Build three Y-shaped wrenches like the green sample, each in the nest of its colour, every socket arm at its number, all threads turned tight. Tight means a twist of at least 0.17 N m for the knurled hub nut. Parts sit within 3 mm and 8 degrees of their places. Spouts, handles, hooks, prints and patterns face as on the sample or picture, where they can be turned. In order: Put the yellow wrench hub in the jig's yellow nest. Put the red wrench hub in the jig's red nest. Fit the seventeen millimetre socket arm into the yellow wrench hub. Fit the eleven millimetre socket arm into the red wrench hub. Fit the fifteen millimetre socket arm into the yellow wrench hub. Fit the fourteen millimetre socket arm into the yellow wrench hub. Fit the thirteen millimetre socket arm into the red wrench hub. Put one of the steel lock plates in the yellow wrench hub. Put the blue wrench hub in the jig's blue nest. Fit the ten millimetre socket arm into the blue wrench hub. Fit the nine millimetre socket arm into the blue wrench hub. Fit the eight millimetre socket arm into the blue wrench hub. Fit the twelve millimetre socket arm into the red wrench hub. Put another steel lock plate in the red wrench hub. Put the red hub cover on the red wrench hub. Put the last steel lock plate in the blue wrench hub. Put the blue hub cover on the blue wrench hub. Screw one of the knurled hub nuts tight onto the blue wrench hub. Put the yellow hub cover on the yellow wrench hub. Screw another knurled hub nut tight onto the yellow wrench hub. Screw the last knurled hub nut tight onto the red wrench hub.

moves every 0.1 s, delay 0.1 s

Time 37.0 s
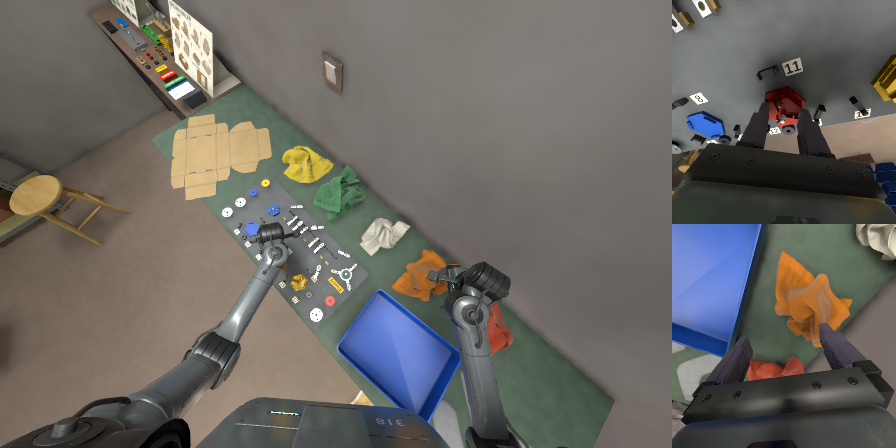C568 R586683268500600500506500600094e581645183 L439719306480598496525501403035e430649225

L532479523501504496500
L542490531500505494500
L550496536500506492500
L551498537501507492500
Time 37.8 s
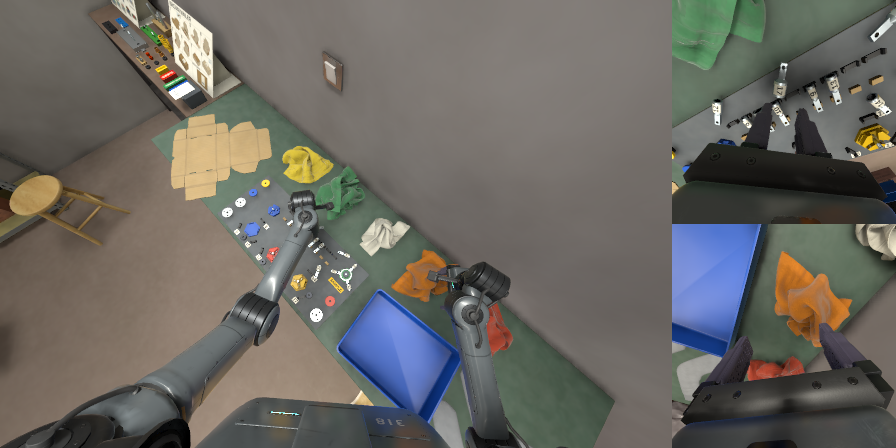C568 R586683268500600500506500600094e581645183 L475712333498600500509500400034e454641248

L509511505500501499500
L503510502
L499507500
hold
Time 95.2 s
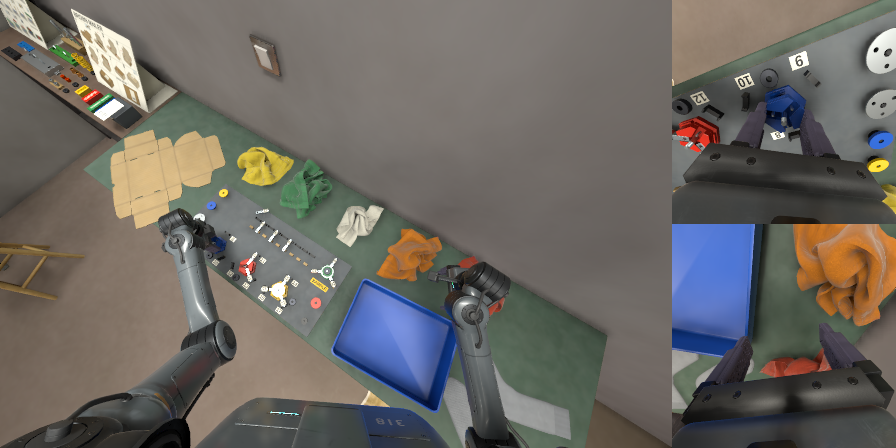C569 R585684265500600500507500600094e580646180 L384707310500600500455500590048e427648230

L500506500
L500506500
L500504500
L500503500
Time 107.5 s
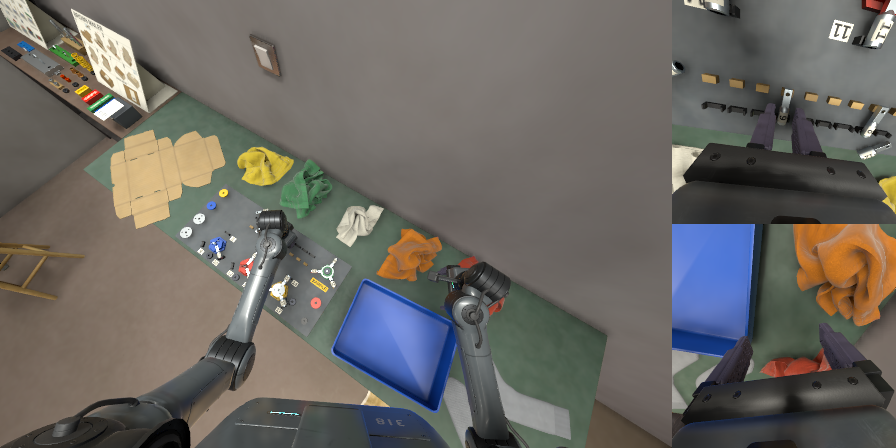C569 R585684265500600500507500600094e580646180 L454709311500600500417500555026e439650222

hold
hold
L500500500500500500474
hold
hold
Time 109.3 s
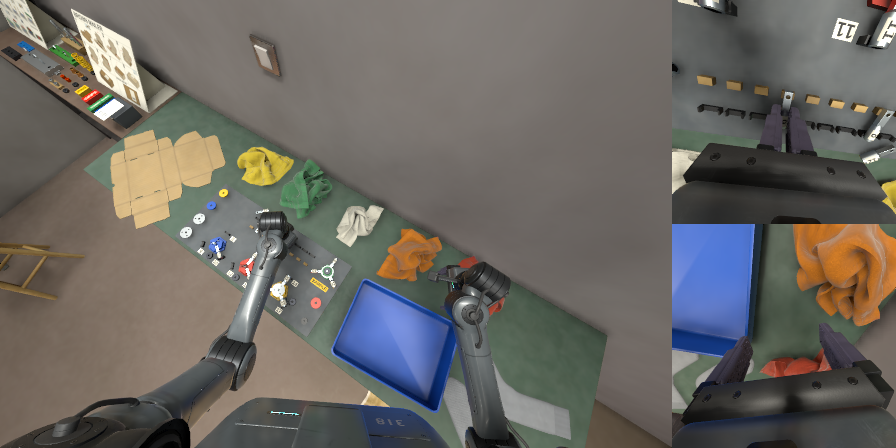C569 R585684265500600500507500600094e580646180 L454711310500600500417500555012e439650222

L496484500500497500500e501500498
L485474500500489500500e503500496
L469466499500478500500e503500496
L453472499500466500500e498501498
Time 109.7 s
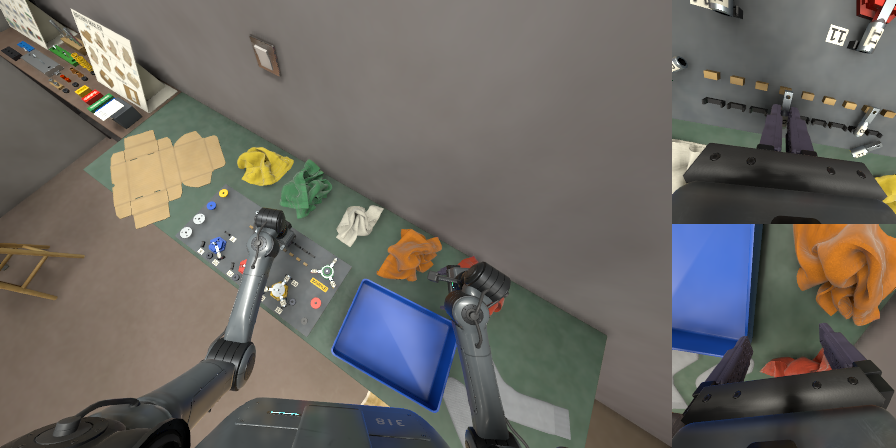C569 R585684265500600500507500600094e580646180 L449702311500600501410500544012e439650220

L444483500500458500500e493501501
L439491500500454500500
L437497500500453500500
L436500500499453501500
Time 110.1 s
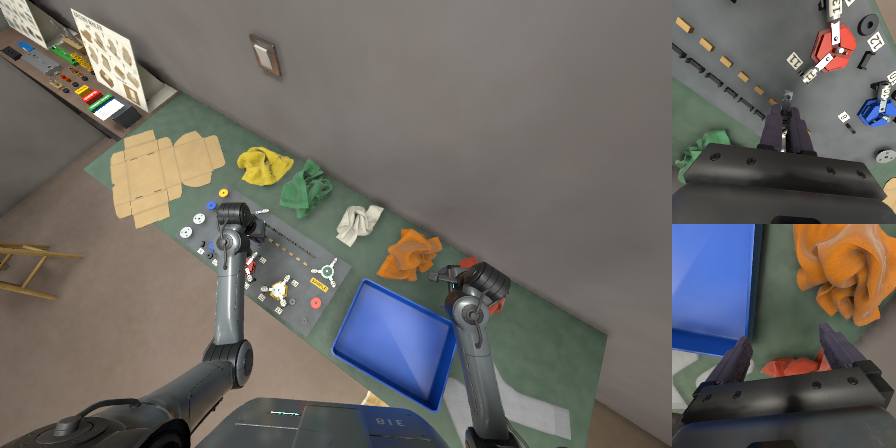C569 R585684265500600500507500600094e580646180 L427695311501600500401501490012e437650221

L437500500499454501500
L437499501500454501500
L438500500500454501500
L440500500500455500500
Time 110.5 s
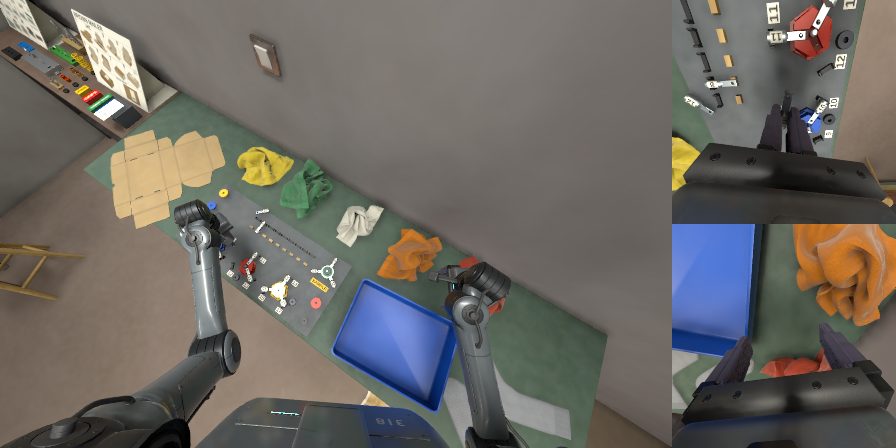C569 R585684265500600500507500600094e580646180 L399695310500600500433500426012e429649226

L445500500501459500500
L460504500500471501500
L476509500500482501500
L490517500500491501500
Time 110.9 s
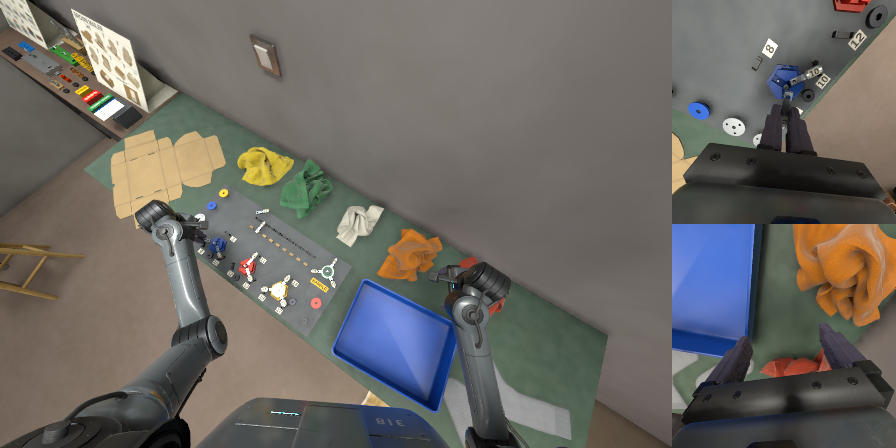C569 R584684265500600500507500600094e580646180 L376696310501600500486500401012e421646233

L498523500
L501520500
L501513500
L500506500
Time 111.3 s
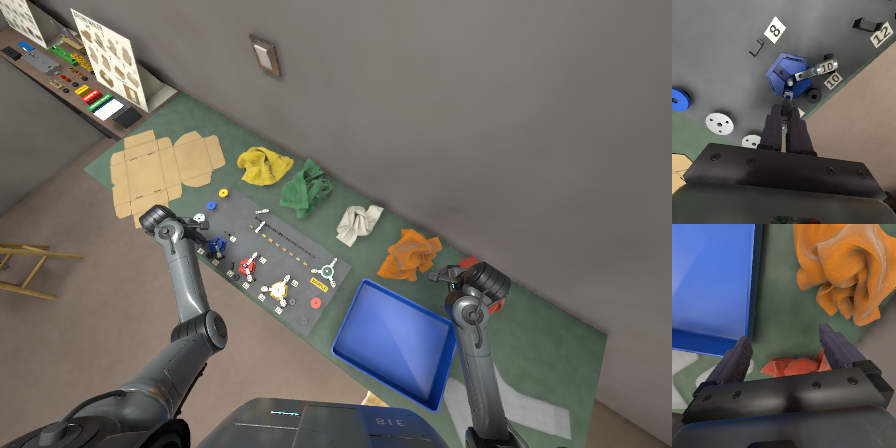C569 R585684265500600500507500600094e580646180 L373704310500600500494500400012e421646235

L500502500
hold
hold
L500502500
L499505500
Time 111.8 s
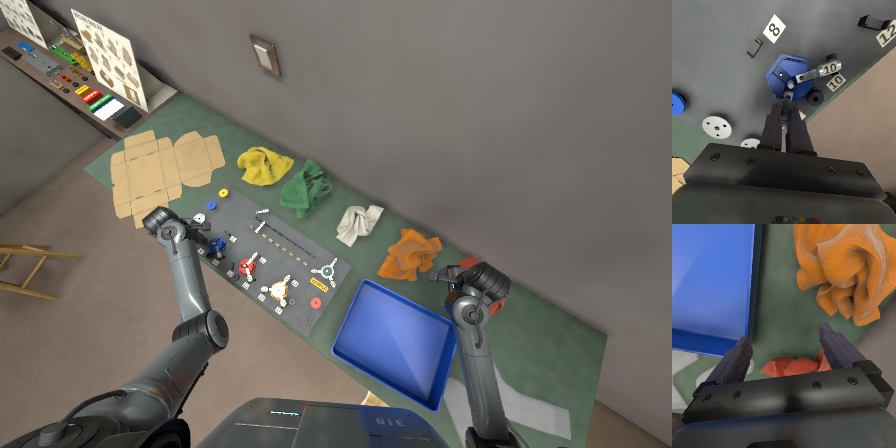C569 R585684265500600500507500600094e580646180 L373706310500600500494500400012e422646235

L500507500
L500507500
L500506500
L500503500
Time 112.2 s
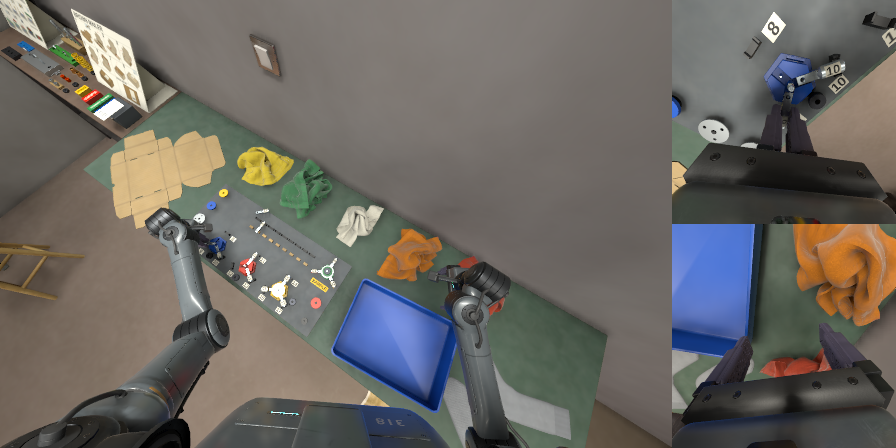C569 R585684265500600500507500600094e580646180 L373709310500600500494500400012e422646236

L500501500
hold
hold
L500500500500500500510
L500500500500500500508
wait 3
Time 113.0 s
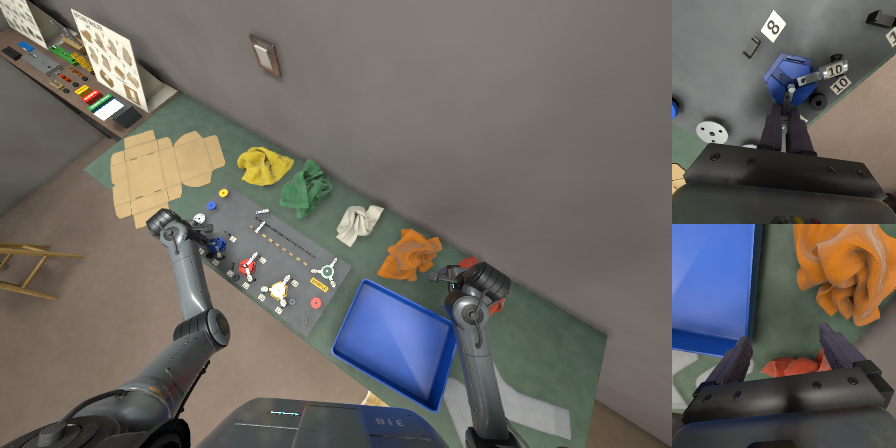C569 R585684265500600500507500600094e580646180 L373710310500600500494500400012e423646236

hold
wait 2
L501493500500501500500
L503484501500505500504
L513475505500516500500
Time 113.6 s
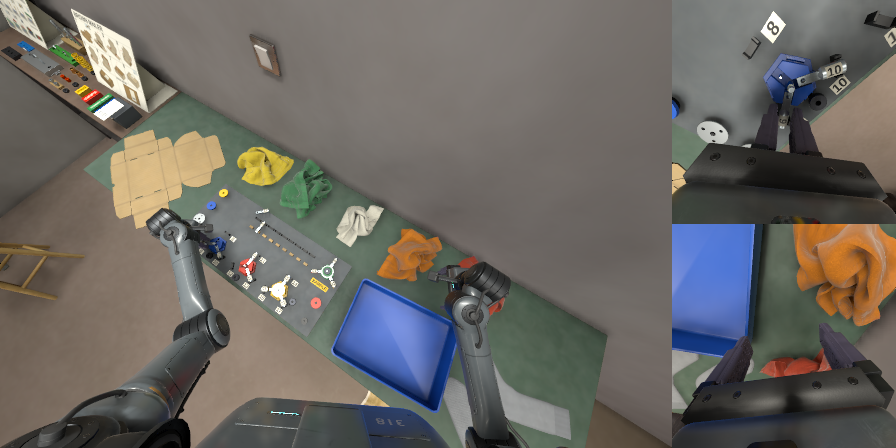C569 R585684265500600500507500600094e580646180 L373708310500600500493500400020e422646236

L525471509500528500500
L537479514500541500500
L545491516500551500500
L548497517500555499500
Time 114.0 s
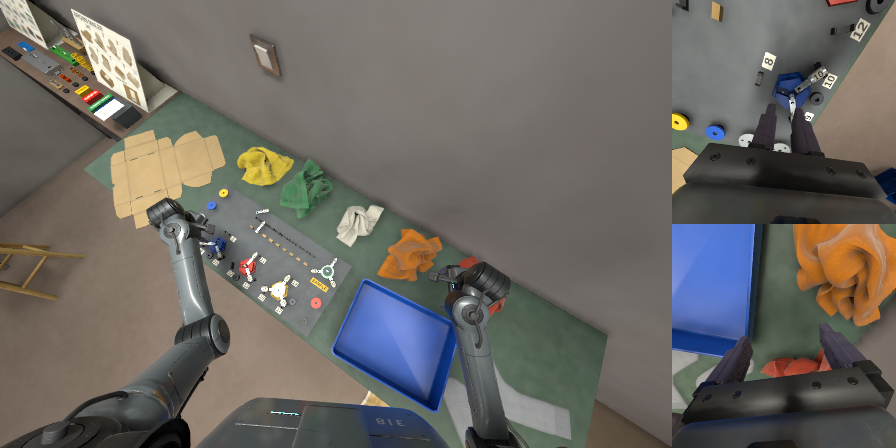C569 R585684265500600500507500600094e580646180 L384698314500600500453500412024e424647233

L549499517500556499500
L548500518500555500500
L548500518500555500500
L547500517500553500500
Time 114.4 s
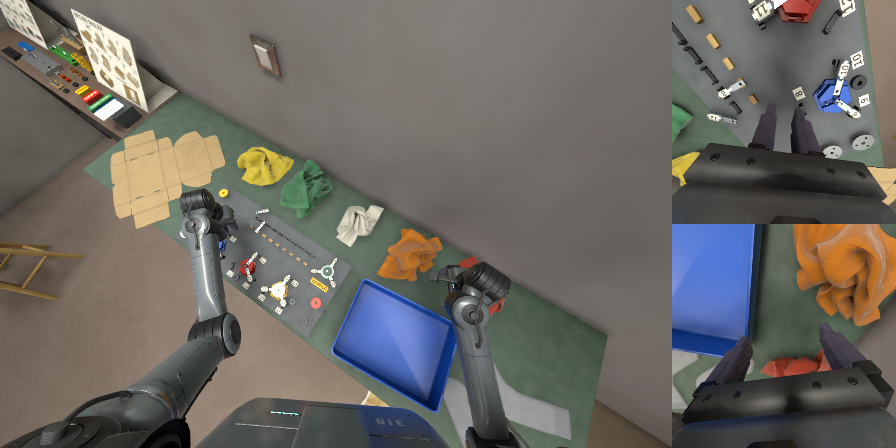C569 R585684265500600500507500600094e580646180 L405697322500600500402500478024e430647235

L542501516500548500500
L530506511500535499500
L519510507500522499500
L509512502500510500500
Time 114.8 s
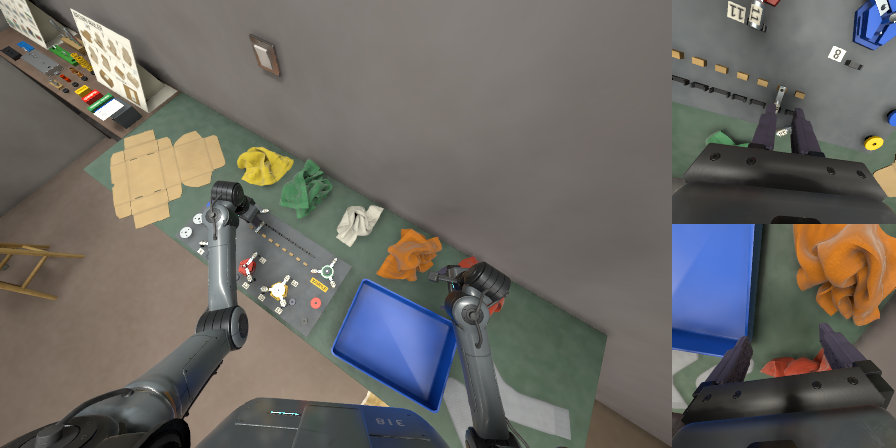C569 R585684265500600500507500600094e580646180 L423698329500600500412500547024e434646239

L502511501
L499507500
hold
L500500500
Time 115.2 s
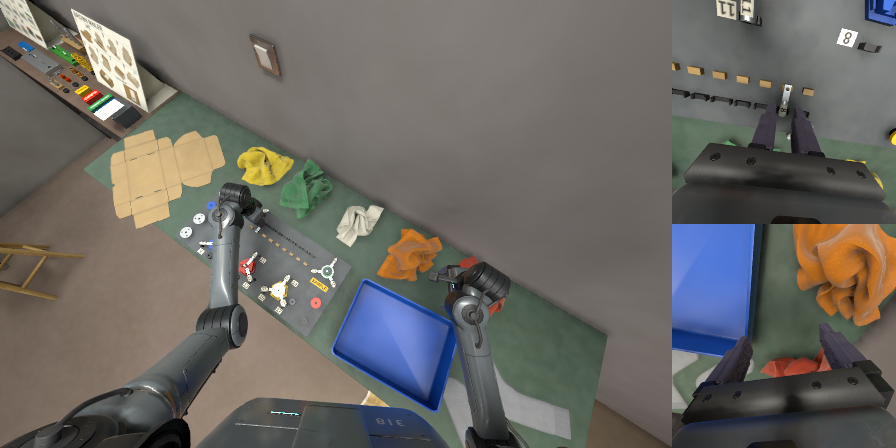C569 R585684265500600500507500600094e580646180 L425703329500600500416500555024e433645240

hold
hold
L500505500
L500511500
L500514500500501500500
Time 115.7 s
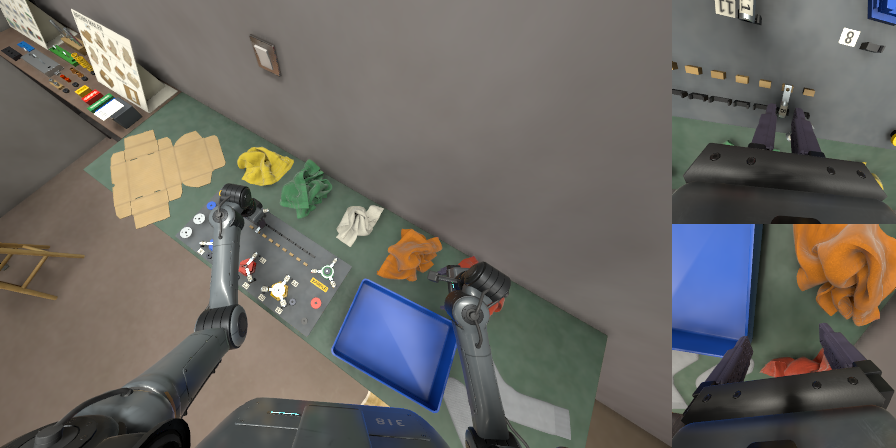C569 R585684265500600500507500600094e580646180 L425705329500600500416500554024e433645240

L500515500
L500512500
L500508500
hold
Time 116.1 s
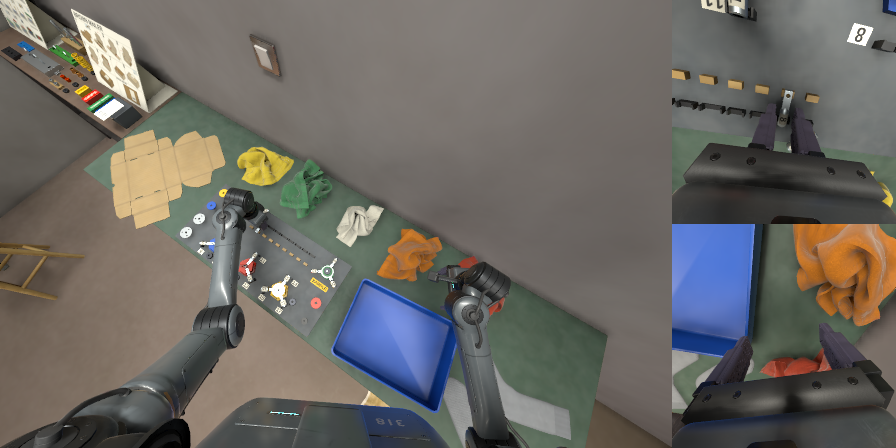C569 R585684265500600500507500600094e580646180 L425710329500600500417500555024e432645240

hold
L500500501500500500476
hold
hold
hold
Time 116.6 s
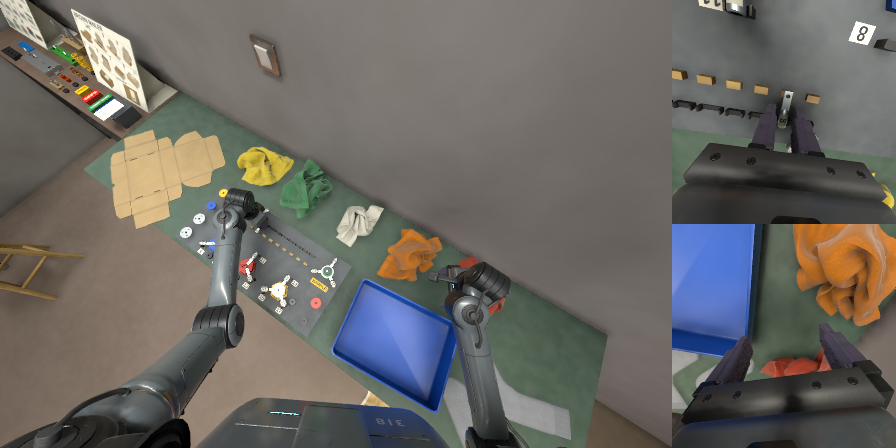C569 R585684265500600500507500600094e580646180 L425711329500600500417500555024e431645241

hold
hold
hold
hold
L499493499
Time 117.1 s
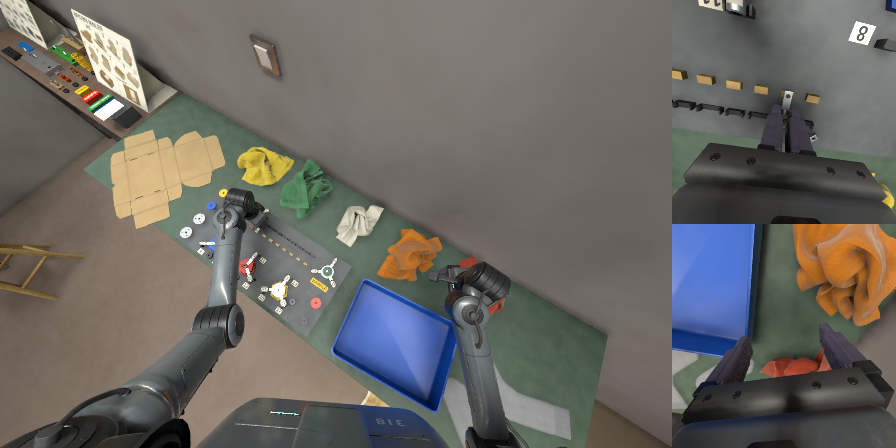C569 R585684265500600500507500600094e580646180 L425711329500600500417500555011e431645240

L496485499
L486476496
L474471493
L460477488
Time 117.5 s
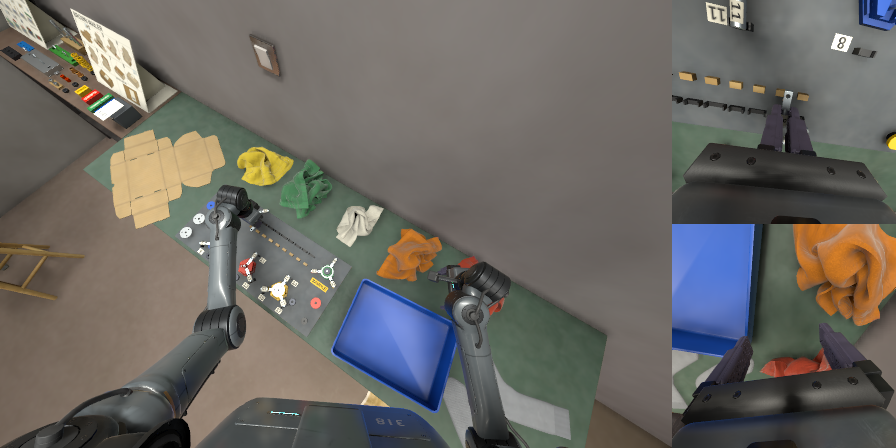C569 R585684265500600500507500600094e580646180 L421702328500600500417500555011e432646239

L450487485500501500500
L446495484
L449499485
L461502488
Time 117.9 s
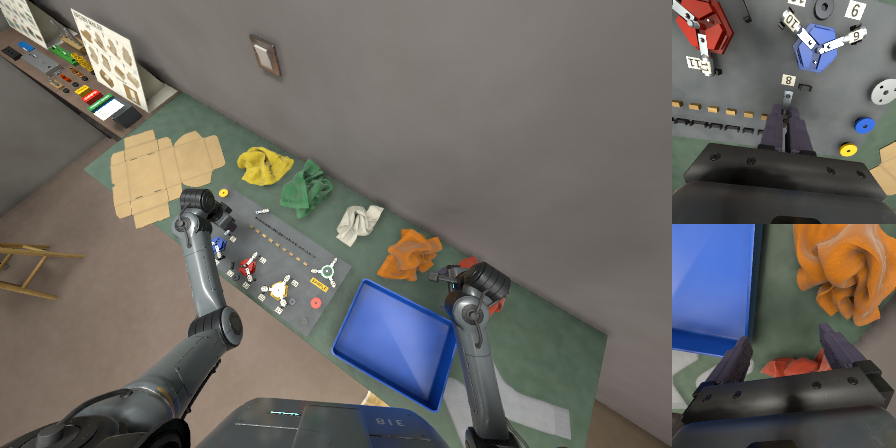C569 R585684265500600500507500600094e580646180 L399697322500600501417500556011e430646238

L475505492499501500500
L488513496
L496518500
L500517500
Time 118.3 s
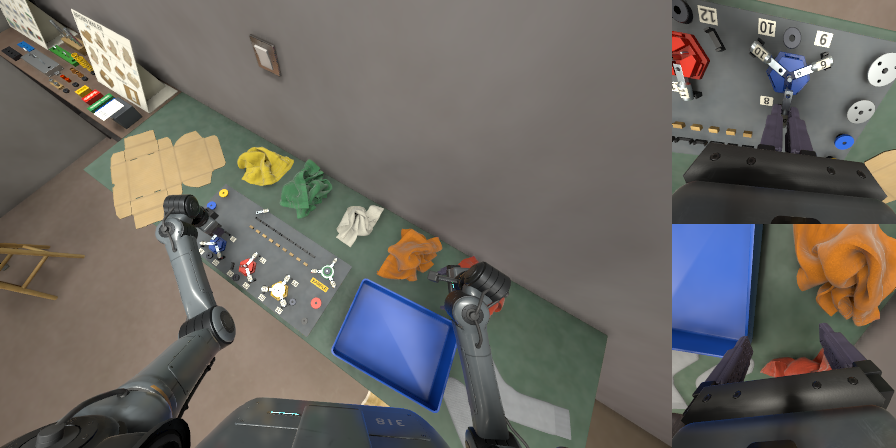C569 R585684265500600500507500600094e580646180 L390702319501600499418501557011e425646238

L501512500
L501506500
hold
L500500501
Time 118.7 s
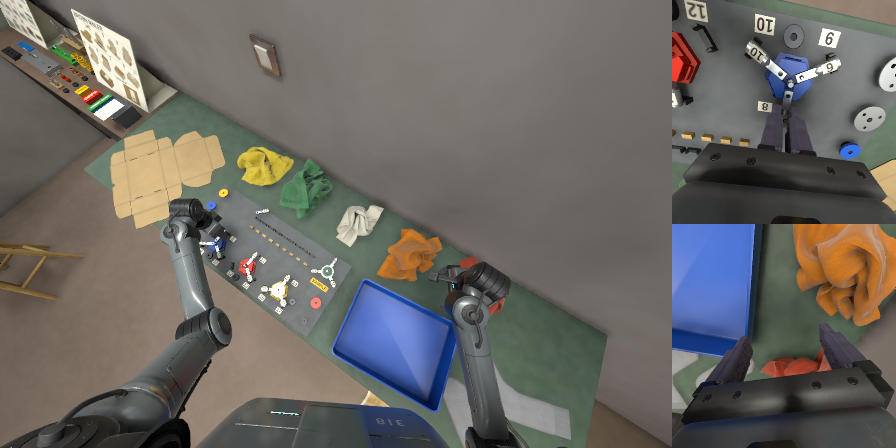C569 R585684265500600500507500600094e580646180 L390706319500600500418501557011e424646237

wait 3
L500502500
L500505500
L500507500
L500507500
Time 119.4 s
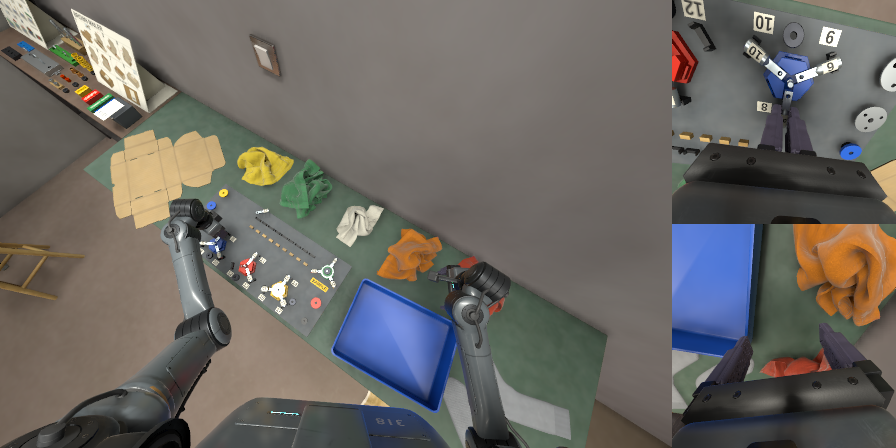C569 R585684265500600500507500600094e580646180 L390707319500600500418500557011e423645237

L500505500
L500503500
hold
hold
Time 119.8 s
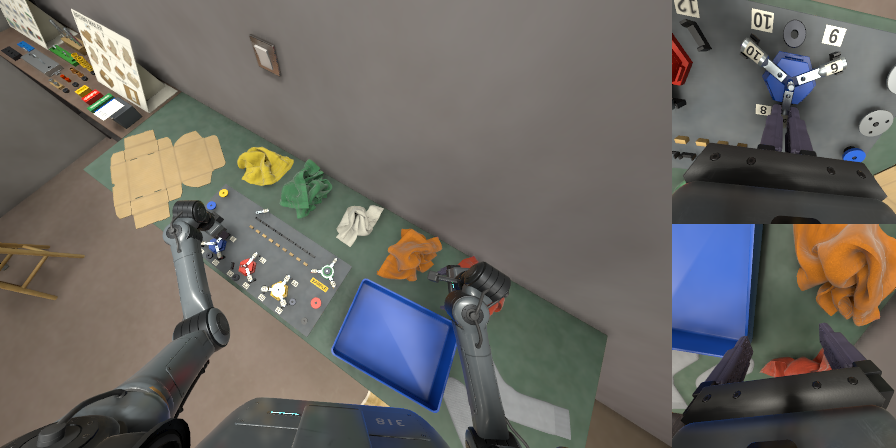C569 R585684265500600500507500600094e580646180 L390709319500600500418500557011e422645237

hold
L500500500501500500510
L500500500501500500508
hold
hold
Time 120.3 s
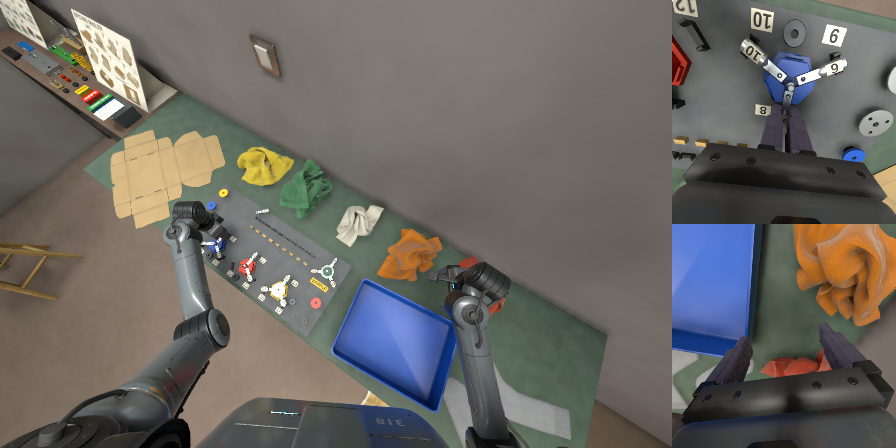C569 R585684265500600500507500600094e580646180 L390710319500600501418500557011e423646236

hold
hold
hold
hold
L500494501
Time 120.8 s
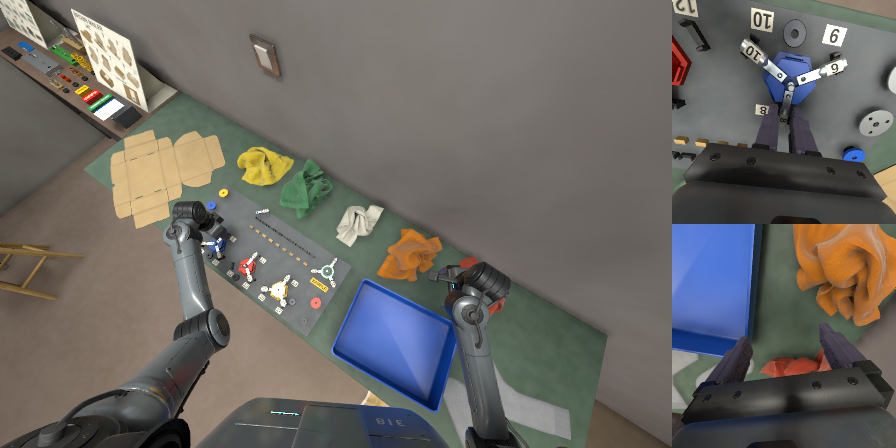C569 R585684265500600500507500600094e580646180 L390710319500600501418500557019e423646236

L502487502499501500510
L510479508500506500500
L520474515500512500500
L532480523500518500500
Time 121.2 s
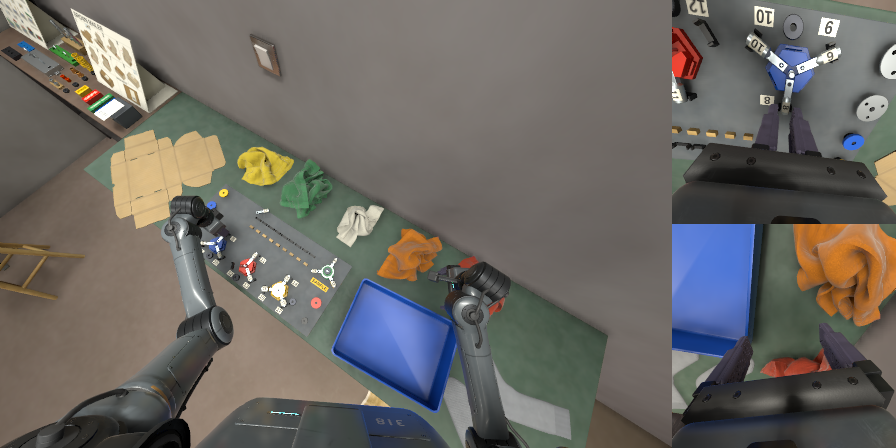C569 R585684265500600500507500600094e580646180 L393703321500600500421500562019e424645238

L540489530500523500500
L544495533500525500500
L544498533500526500500
L541500531500524500500
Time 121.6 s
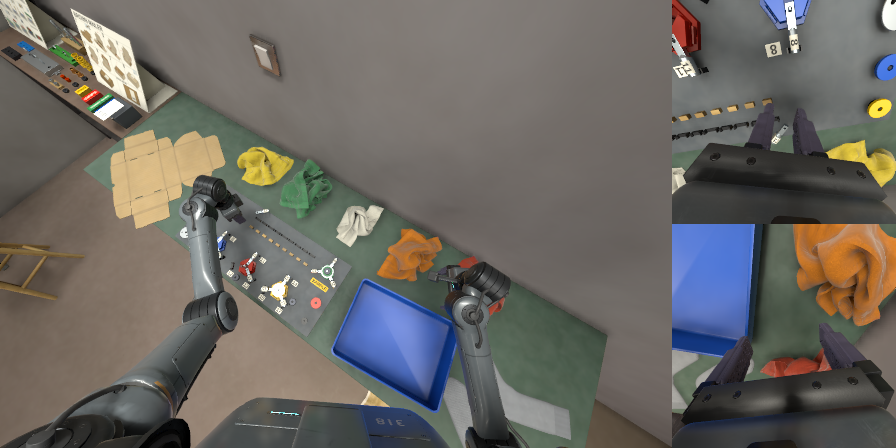C569 R585684265500600500507500600094e580646180 L411698334500600500448500585029e427642247

L536501528500521500500
L525504519500515500500
L514508511500509499500
L506511504
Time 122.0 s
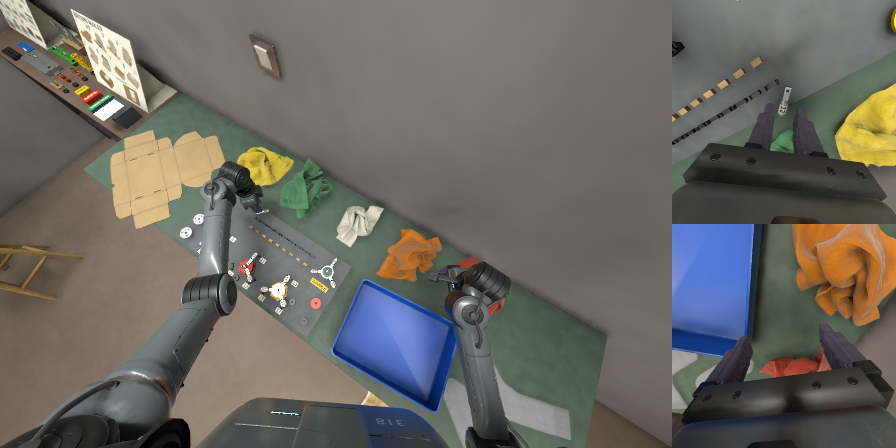C569 R585684265500600500507500600094e580646180 L424699345500600500474500597029e428636257

L502510501501501500500
hold
L500502500
L500500500
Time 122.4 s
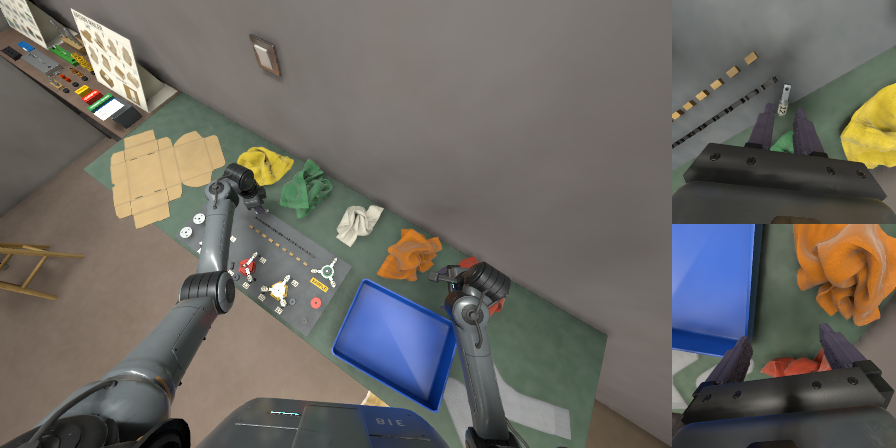C569 R585684265500600500507500600094e580646180 L425703346500600500476500597029e427635259

hold
hold
hold
L501506500500501500500
L502512500
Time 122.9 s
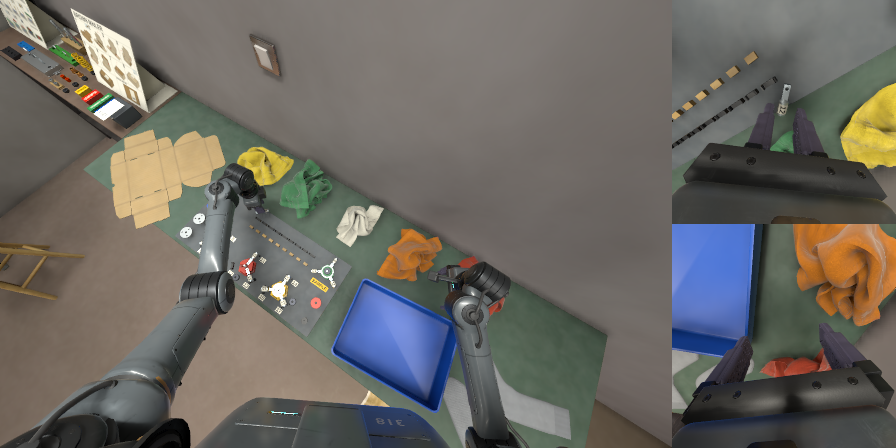C569 R585684265500600500507500600094e580646180 L425703346500600500476500597029e427635258

L501516500499501500500
L499517500
L499514501
L500510500
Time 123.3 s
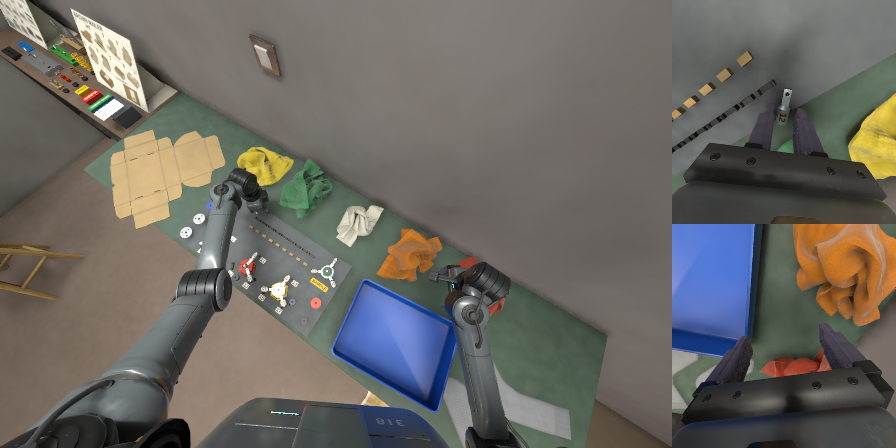C569 R585684265500600500507500600094e580646180 L426711346500600499478501597029e425633261

hold
hold
L500500500501500500471
hold
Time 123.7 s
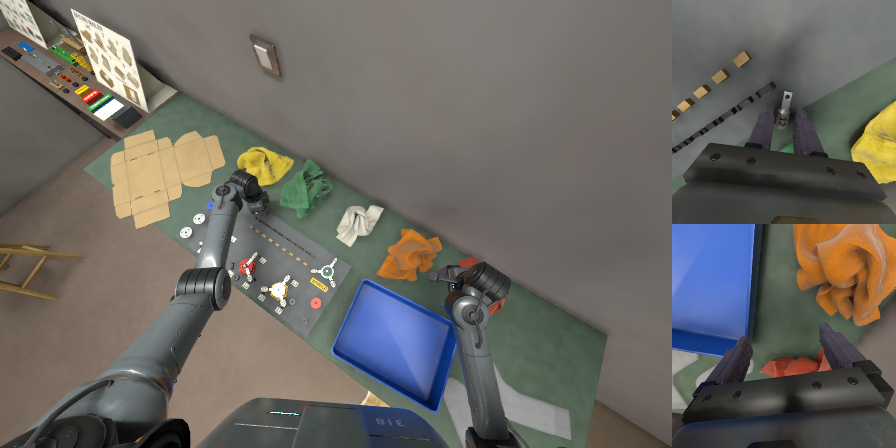C569 R585684265500600500507500600094e580646180 L426712346500600500478500597029e425633260

hold
hold
hold
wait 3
L500492500500499500500
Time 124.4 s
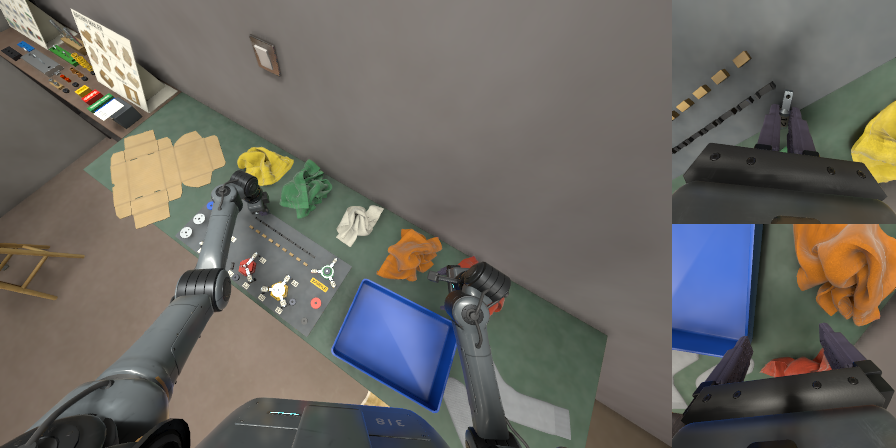C569 R585684265500600500507500600094e580646180 L426712346500600500478500597016e425633260

L499483498500497500500
L498474492500488500500
L495467483499476500500
L490470473499462500500
